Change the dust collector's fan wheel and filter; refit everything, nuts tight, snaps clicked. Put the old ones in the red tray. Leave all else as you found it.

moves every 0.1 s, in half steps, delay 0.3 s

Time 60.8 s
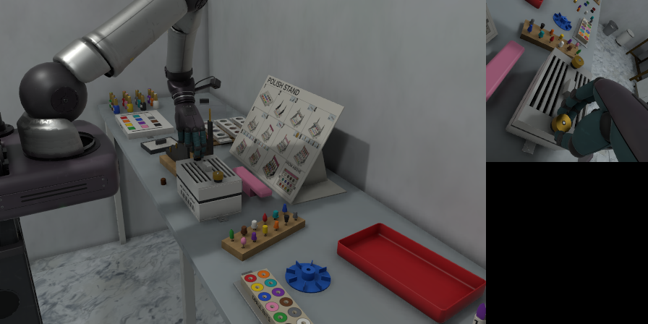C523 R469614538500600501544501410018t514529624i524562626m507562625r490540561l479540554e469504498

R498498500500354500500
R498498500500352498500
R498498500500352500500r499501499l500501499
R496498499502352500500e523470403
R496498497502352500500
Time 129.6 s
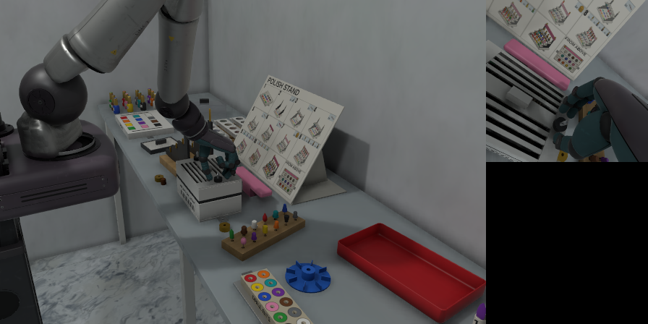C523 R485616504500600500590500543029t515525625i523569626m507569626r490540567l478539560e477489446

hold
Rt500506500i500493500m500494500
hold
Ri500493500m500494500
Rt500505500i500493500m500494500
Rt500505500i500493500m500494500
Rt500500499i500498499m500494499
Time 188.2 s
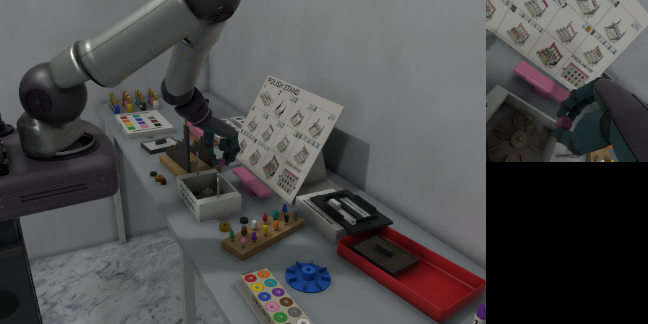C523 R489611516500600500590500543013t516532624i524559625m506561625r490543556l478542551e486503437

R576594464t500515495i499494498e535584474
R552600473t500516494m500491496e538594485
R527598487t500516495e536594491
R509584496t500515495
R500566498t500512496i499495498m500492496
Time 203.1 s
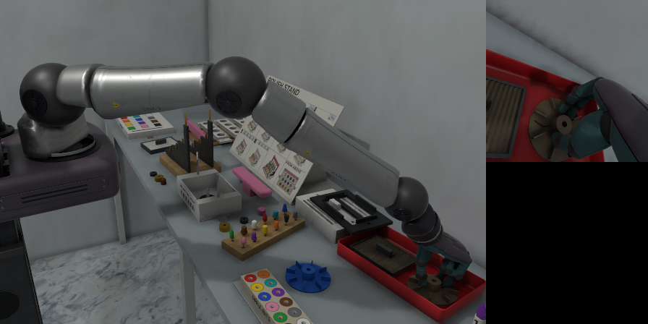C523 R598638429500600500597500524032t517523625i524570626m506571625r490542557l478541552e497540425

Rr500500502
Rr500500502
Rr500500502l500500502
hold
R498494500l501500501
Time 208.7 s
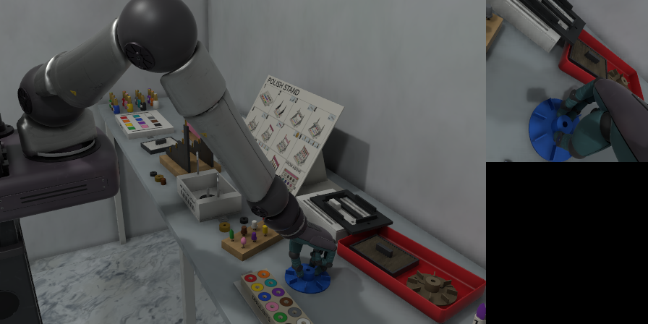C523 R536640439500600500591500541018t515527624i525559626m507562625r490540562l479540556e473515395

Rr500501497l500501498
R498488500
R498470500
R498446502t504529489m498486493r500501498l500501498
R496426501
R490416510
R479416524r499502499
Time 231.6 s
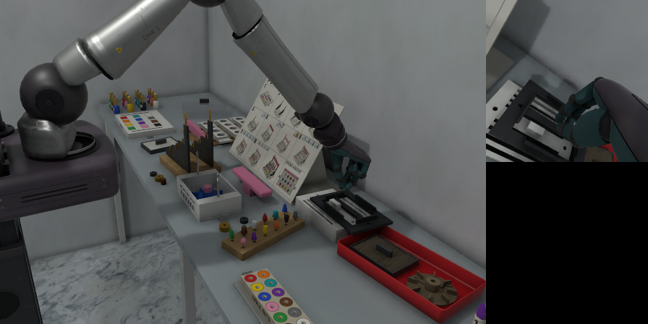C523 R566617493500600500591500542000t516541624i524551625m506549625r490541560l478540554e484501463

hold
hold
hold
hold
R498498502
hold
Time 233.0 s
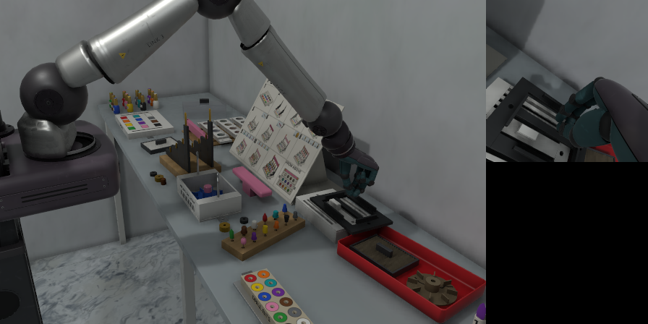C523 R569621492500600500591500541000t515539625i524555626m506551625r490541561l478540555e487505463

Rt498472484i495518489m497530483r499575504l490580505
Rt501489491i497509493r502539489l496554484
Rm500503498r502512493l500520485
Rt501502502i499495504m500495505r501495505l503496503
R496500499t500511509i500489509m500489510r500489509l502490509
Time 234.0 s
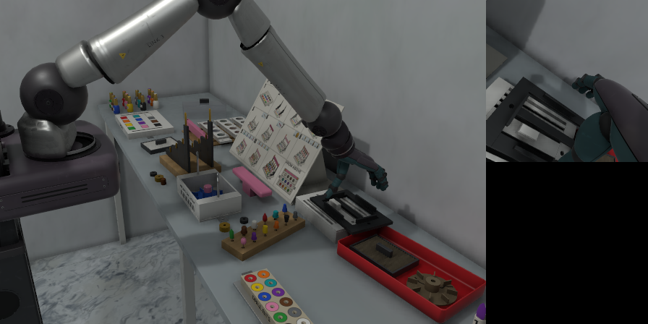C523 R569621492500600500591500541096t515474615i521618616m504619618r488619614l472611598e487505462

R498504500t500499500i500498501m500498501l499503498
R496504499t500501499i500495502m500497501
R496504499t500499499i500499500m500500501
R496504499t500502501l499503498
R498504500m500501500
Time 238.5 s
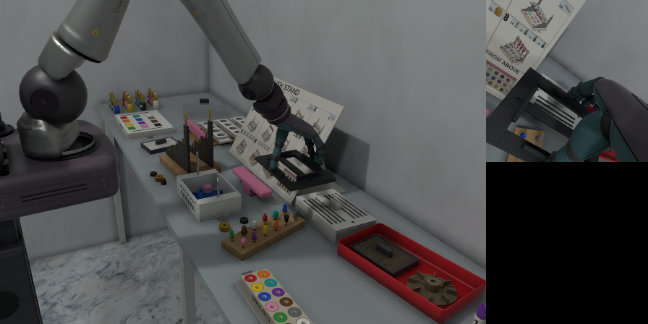C523 R529602494500600500591500541096t515489623i521602625m504603626r487602622l473597606e464478452

R377498566t498518503i500489502r501497501e468482539
R380498573
R381498577500498502500
R384498575
R388502572
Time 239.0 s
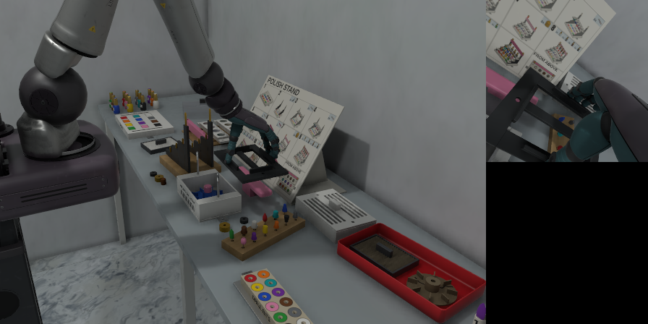C523 R503601504501600500591499542096t514489623i521602625m504603626r488603622l473597606e457474451

R399508562500498500500t500519504i500490502r500498500
R428522545e525522541
R456532526e541530532
R482528511e539526520
R493516503e520514510
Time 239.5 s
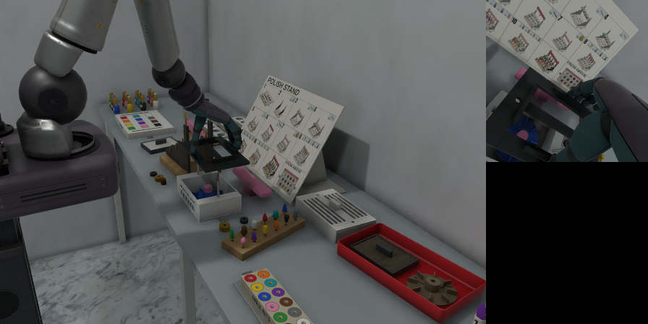C523 R481602519500600500591500542096t514489623i521602625m504603626r488603622l473597606e452472462

Rt501518504m500495500r500497501e507504503
hold
hold
hold
hold
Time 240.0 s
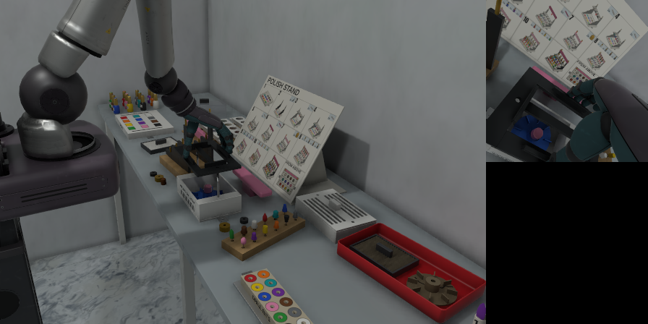C523 R477606521500600500590500543096t514489623i521602625m504603625r488603622l473597606e458476467

R499498496
R501498494
hold
hold
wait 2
R500506500496500501500
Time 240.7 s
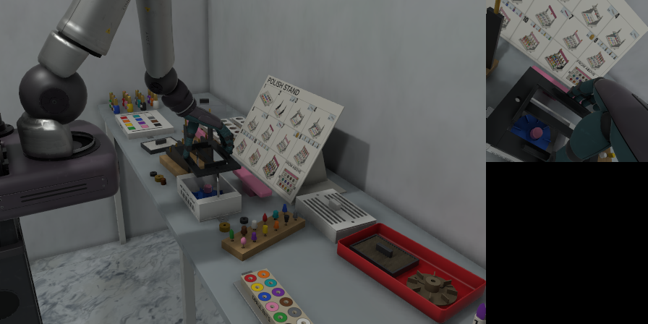C523 R477607521500600500590500543096t515489623i521602625m504602625r488603622l473597606e458476467

R502514502493500503500
R502520502493498503500
R502522500
R500530498
R498542498
R498552500500500500500
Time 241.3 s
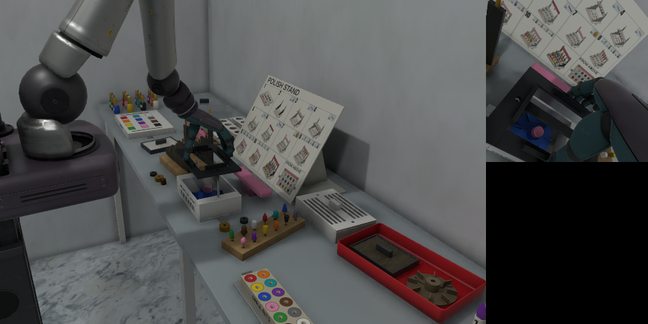C523 R478609521499600497590502543096t515489623i521602625m504603625r488603622l473597606e459478468

R500556498
R500554498
R498552498
R498544498
R498534498
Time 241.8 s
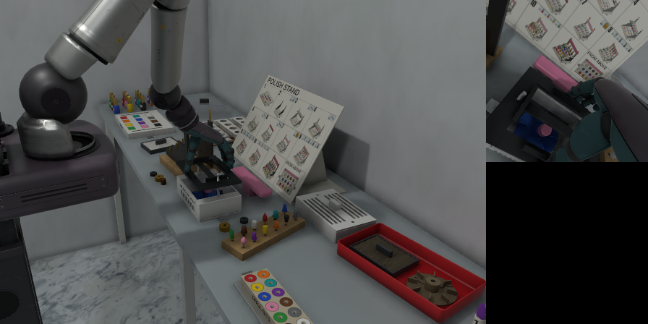C523 R478618521499600496590503543096t515489623i521602625m504603625r488603622l473597606e467485473

R498520498
R498508498
hold
hold
Rt500509502i500495501m500498500r500499500
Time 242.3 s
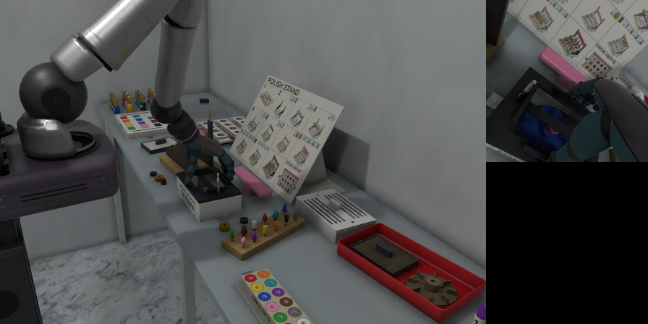C523 R478626521499600496590503543096t515489623i521602625m504603625r488603622l473597606e474494477

Rt500501500i500499500m500500501r500500501
Rt500498499i500502500m500502500r500502500l500502499
Rt500496498i500503500m500504500r500504499l501502500
Rt500496498i500504499m500505499r500505498l501502499
R500500498
Rt500499500i500503498m500503499l500503499
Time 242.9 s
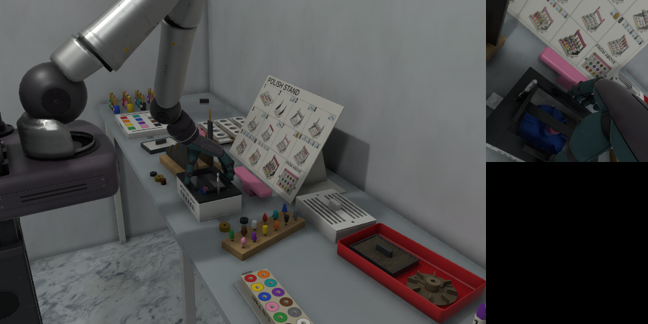C523 R478626521499600496590502543096t515487622i521605624m504604625r488604622l473598605e474494478

Ri500504498l500502499
Rt500501501i500505498
Ri500506497l500501499
Ri500505497l500501500
Rt500501500i500502499l499505497
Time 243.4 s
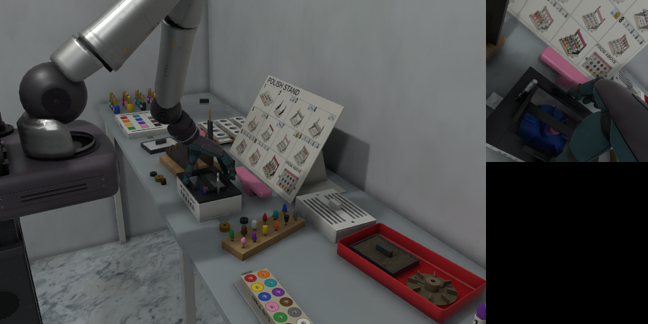C523 R478626521499600496590503543096t515484621i521606624m504609624r488609620l473601604e475494478

R498496498i500501499l499507496
R498486498i500501499r500501500l499505497
R498474498
R498468498
R498468498l500499500
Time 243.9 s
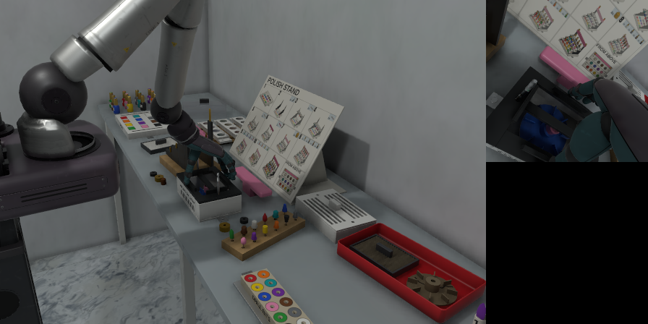C523 R478626521499600496590503543096t515485622i521606624m504609624r488609620l472607600e475494478

R498478498
Rl500499500
hold
hold
R500498498l500499501
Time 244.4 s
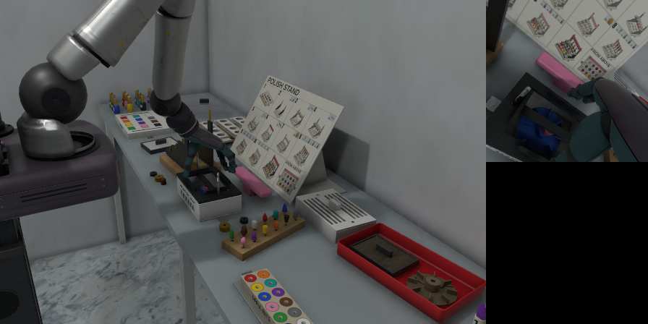C523 R478621521499600496590503543096t515485622i521604625m504609624r487610620l472607600e470489475

Rt500501500m500499500r500498500
Rt500501501i502503499m501499500r500480501l500493504
Rt500502501i503502500m502498501r501448489l503464506
Rt500502501m502498501r502435460l507438486
Rr502454449l506443462
Rr502481461l507470454
hold
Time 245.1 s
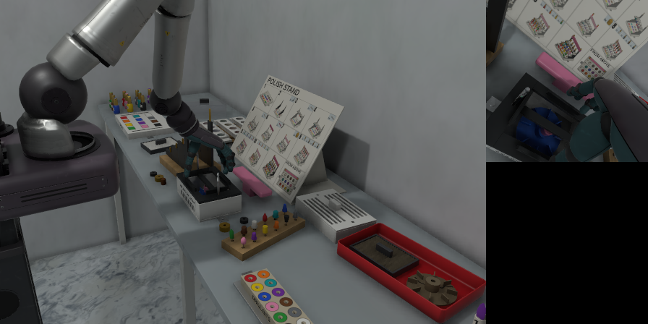C523 R478621521499600496590503543096t515486622i523606624m505608624r488573617l473584608e470488475

hold
Rr500500495l500500497
hold
Rr500500498l500500499
Rr500500499
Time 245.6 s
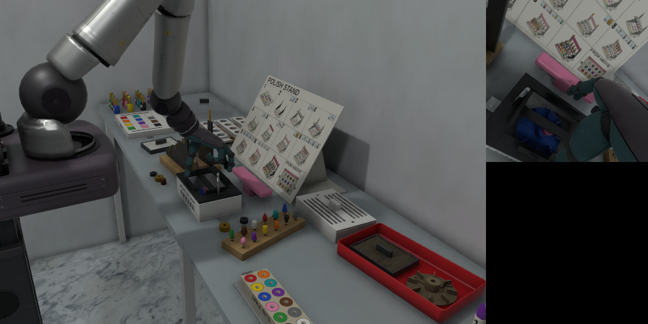C523 R478621521499600496590503543096t515488623i524606624m506607625r490540570l479539561e470488475

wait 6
R498476498
R498456498
R498456500e442452495
Re437458519
R498490500e433470540
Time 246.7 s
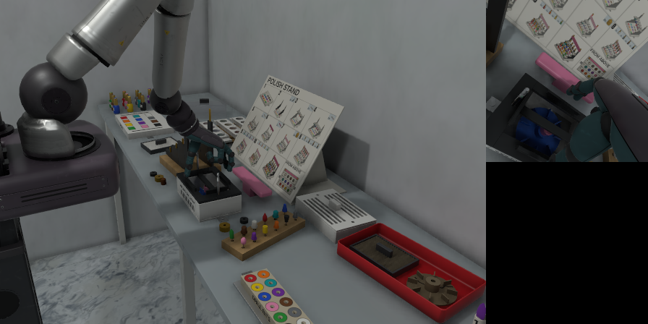C523 R478619521499600496590503543096t515488623i524606624m506607625r490540566l479539560e470488475

Re432476548
Re431480550
Re434484548
Re436488547
Re438492545
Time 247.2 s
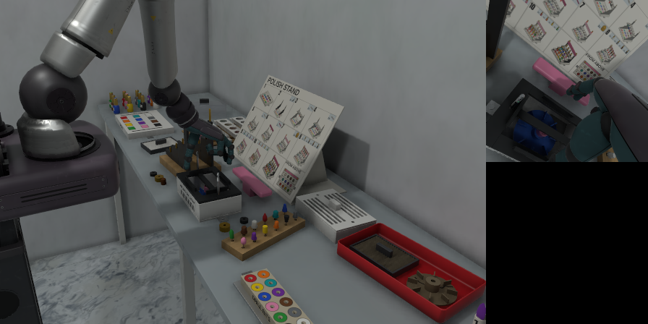C523 R477615522499600496590503543096t515488623i524606624m506607625r490540566l479539560e457480478

Re439496543
Re441498542
Re441500540
Re444502538
Rt500504501i500497501m500497500e446504537
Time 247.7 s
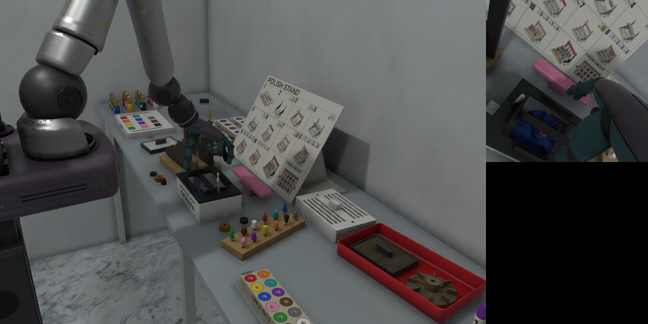C523 R477615522499600496590503543096t515488623i524606624m506607625r490540566l479539560e444478488

R494474509500494500500t500517501i500484501m500487500e430490515
R487440526500486500500t500517501e413470485
R474412552500474500500t500514500i500488500m500487500
R462404572502464500500t500513500i500489500m500488500
R452406589502456500500t500515500i500487500m500488500
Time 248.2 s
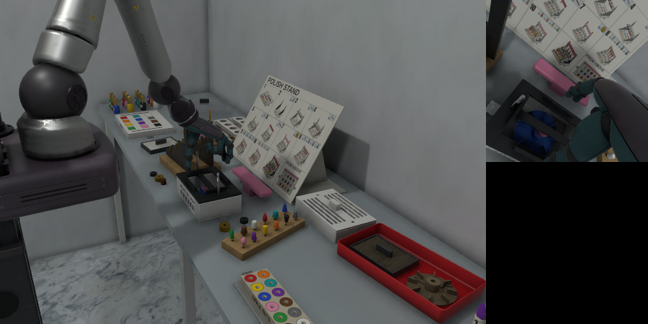C523 R477613522499600496589503545085t515497624i524596626m506599625r490540566l479539560e433478495

R449410594502452500500t500516500i500488500m501488500
R449410598502452500500t500512500i500488500m501488500
R449412598502452500500t500509500i500488500m500488500
R451424598502452500500t500506500i500493500m500488500
R451440596502452500500t500502500i500495500m500495500
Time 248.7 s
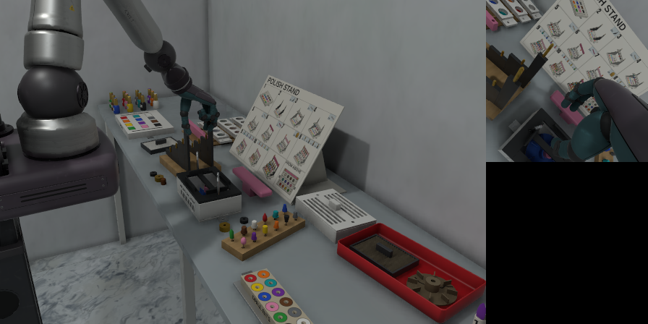C523 R469595538500600497574503567045t515519624i524578625m506581625r490540566l479539560e415470486

R451474596500452502500t500502500i500497500m500495500
R451510596500452502500m500499500
R451540598502452502500t500499500i500499500
R450554600504452501500t500504499i500498499m500498499
R450558600504452501500t500501500i501500500m500499500
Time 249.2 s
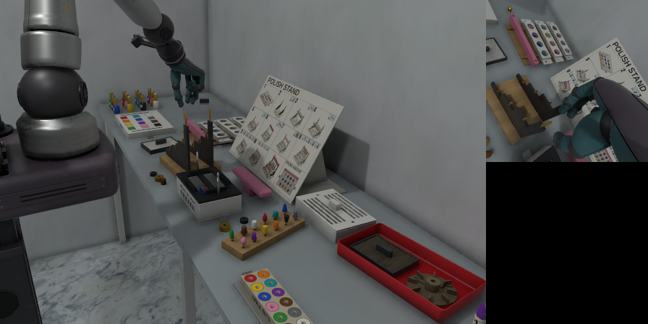C523 R459583559500600497548503588026t515526624i524567625m506568625r490540566l479539560e411469482

R449560598504450501500i500501500
R449562598504452503500e578562572
R449562598504452503500t500499500
R449562598504452503500
R449562598502452500500
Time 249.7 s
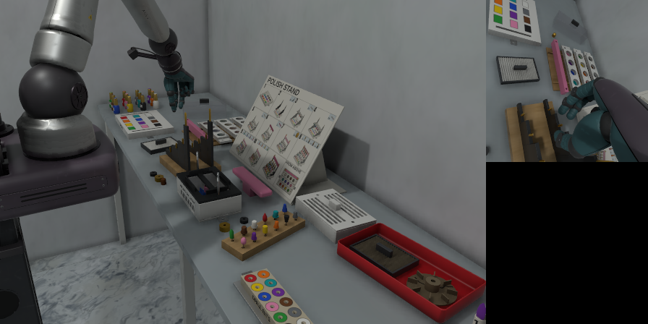C523 R449594579501600497515503599023t515528624i524566625m506567625r490540566l479539560e426476494

R451564598502452500500
R451564598502452500500
R451566598504450503500
R451566598504452501500
R451568595504454501500
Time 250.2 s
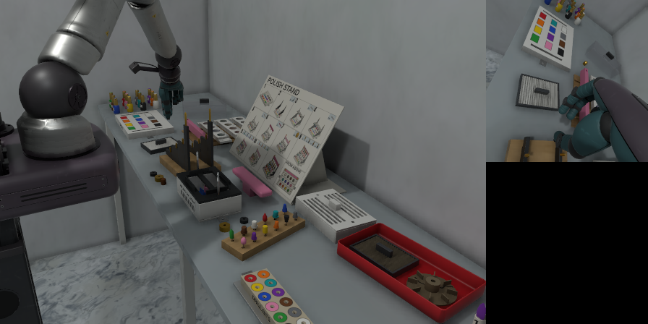C523 R439607600501600498481502598025t515527624i524567625m506567625r490540566l479539560e437491510

R455570587502456500500
R463568566502466500500
R478562541502478500500
R489544516
R495524503
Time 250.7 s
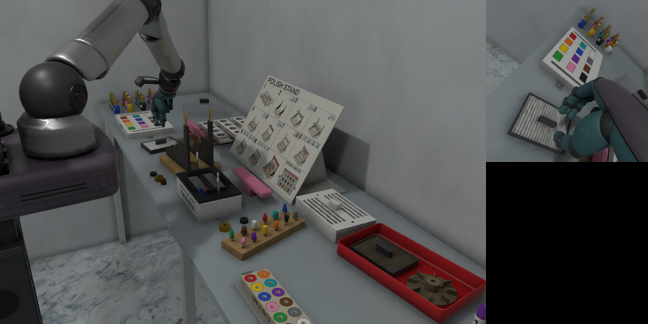C523 R429621620500600499450501586025t515527624i524567625m506567625r490540566l479539560e439515525

hold
hold
R500498498
hold
hold
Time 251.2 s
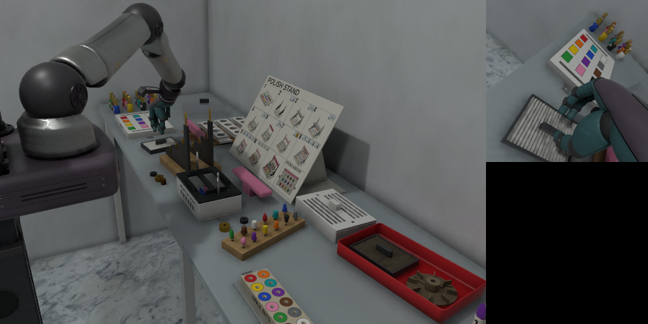C523 R427628624500600500444500583025t515527624i524567625m506567625r490540566l479539560e439527529

hold
R498496498
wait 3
R503512494
R503526493
R505538493
R503540494
R501538496
R499532496
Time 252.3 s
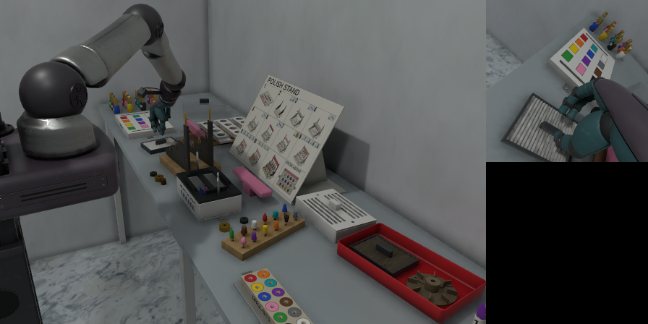C523 R427630624500600500444500583025t515527624i524567625m506567625r490540566l479539560e439528530

R499520496
hold
hold
Rt500504500i500495500m500495500
hold
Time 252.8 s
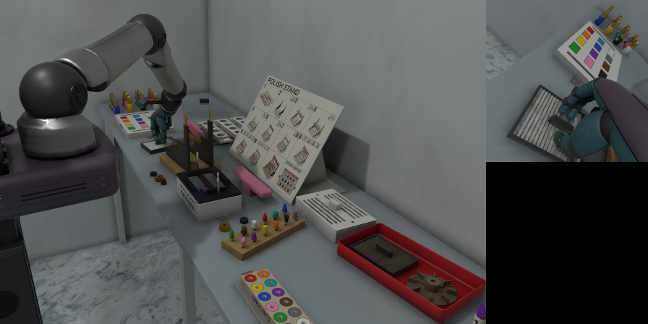C523 R428637623500600500444500583025t515527624i524567625m506567625r490540566l479539560e440534531

Rt500504500i500495500m500495500
Rt500504500i500495500m500495500
Ri500495500m500495500
Rt500504500i500495500m500495500
Rt500504500i500495500m500495500
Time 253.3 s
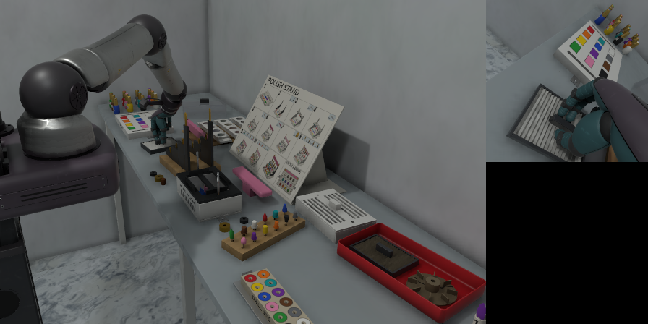C523 R428638623500600500444500583016t515531624i524562625m506562625r490540566l479539560e440534531

Rt500504500i500495500m500495500
Rt500501500i500499500m500499500
Rt501508497i499497498m499497498r500501499l500500499
Rt502515494i498495497m499495496r500500497l500500497
Rt502518494i498492497m499492496l501500497
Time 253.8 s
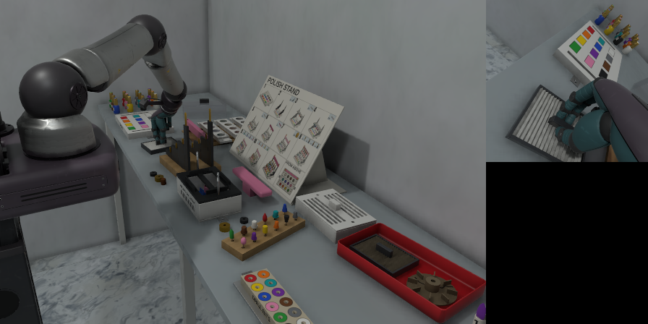C523 R428638623500600500444500583007t515534625i524556626m507556626r490540566l479539560e440534531

Rr500500497
Rr500500497l501501497
Rr500500497
Rr500500497
Rr500500497l500500498
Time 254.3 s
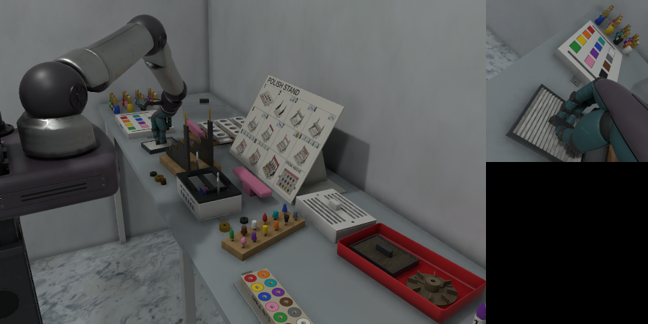C523 R428638623500600500444500583005t515536624i523556625m506556625r490540563l479539557e440534531

hold
Rt501516494r500501497l500500498
R498488498e489496504
R498470498
R498448498r499501499l500501499
R500428498
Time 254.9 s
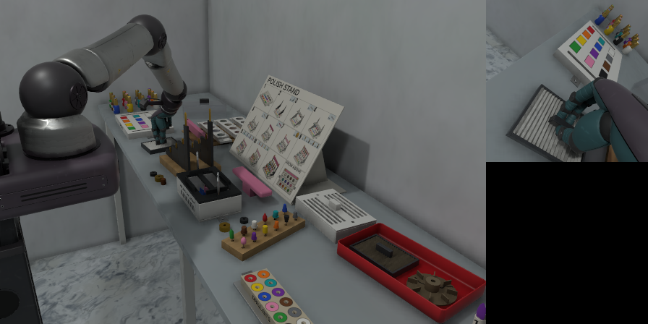C523 R428638623500600500444500583005t515536624i523556626m506556625r491540558l479540553e440534531

R502418490500502500500
R507412483500506500500t501515495m500492496r500502499l500501499
R515410464500516500500
R528408440500528500500
R538406420500538500500
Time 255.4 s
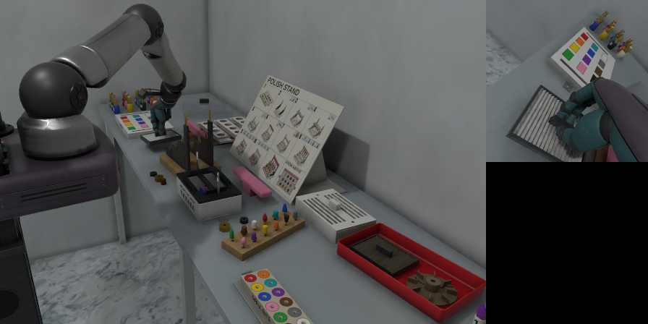C523 R428628623500600500444500583005t515536624i523556626m506556625r490541557l478541552e439526529

R544406407500544500500
R546408401500546500500
R546410399498546500500
R546410399498548500500
R546410399498548500500
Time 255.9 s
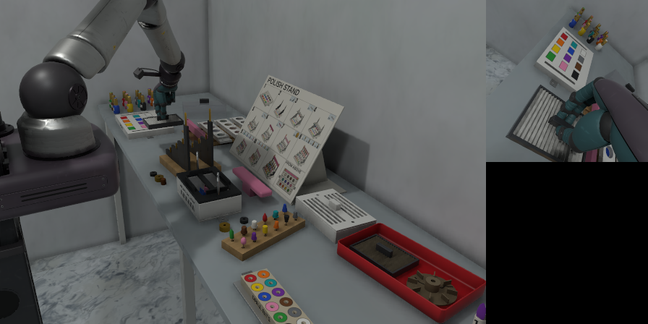C523 R433610612500600501461500592005t515536624i523556626m506556625r490543556l478542551e440503518

R548410399500548500500e435410412
R548414397500548500500
R546422397500548500500
R546432397500548500500
R546446399500548500500
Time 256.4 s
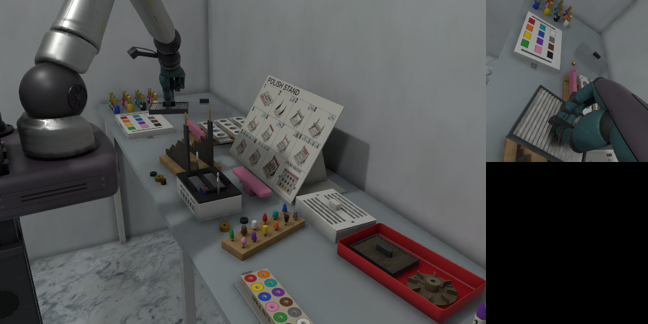C523 R443592592500600500494500600005t515536624i523556626m506556625r490543556l478542551e433481500

R548460399500548502500
R548472399498548500500
R548482399498548500500
R548490399498548500500
R548496397498548500500
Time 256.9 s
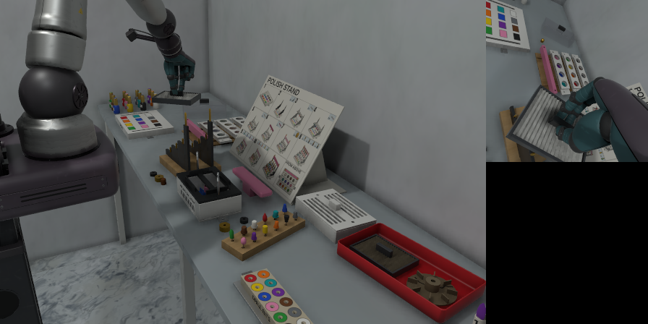C523 R453579572500600501527499596005t515536624i523556626m506556625r490543556l478542551e419469483

R548500397500548500500
R548506399500548500500
R548512399500548500500
R548522399498548500500
R548530399498548498500
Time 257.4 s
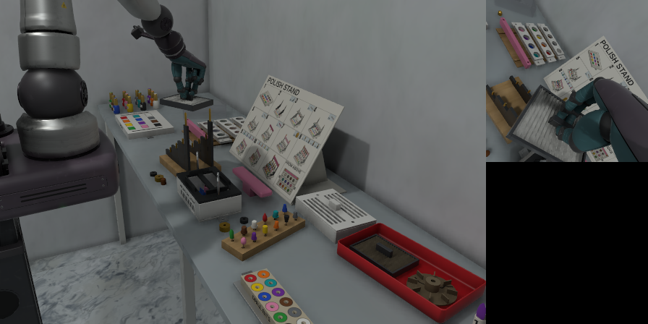C523 R462577551500600500558500581005t515536624i523556626m506556625r490543556l478542551e409466474

R548540397498548498500
R544556409498542500500
R537576426498534500500
R524596450498524500500
R514610472
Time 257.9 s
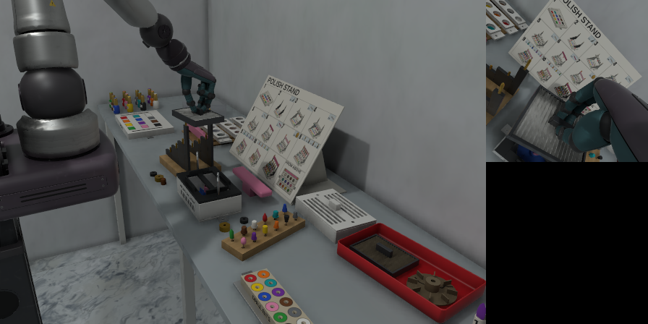C523 R472581531500600501582500557005t515536624i523556626m506556625r490543556l478542551e402467475

R505614487
R501614494
R498604498502500500500
R498586500e578550562
R496558499e555538541
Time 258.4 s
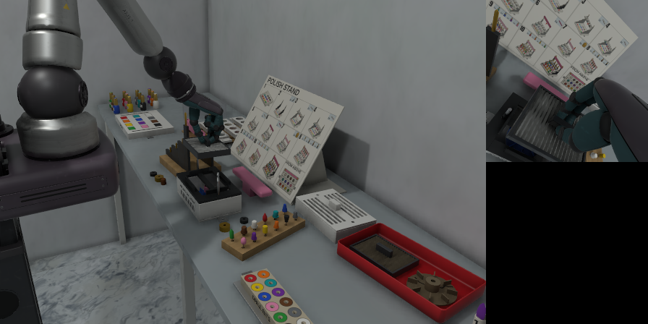C523 R477600521500600499590500543005t515536624i523556626m506556625r490543556l478542551e413472489

R498530498e531522520
Re511508508
hold
hold
R501506496502498498500
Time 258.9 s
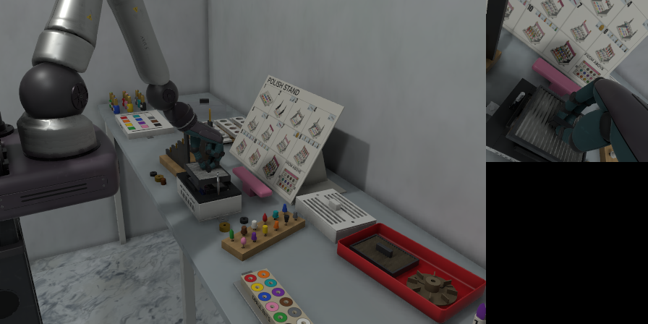C523 R477617521500600500590500543005t515536624i523556626m506556625r490543556l478542551e428481501

R501512496505496497500
R499518496
R498518498
R498520498
R500520498
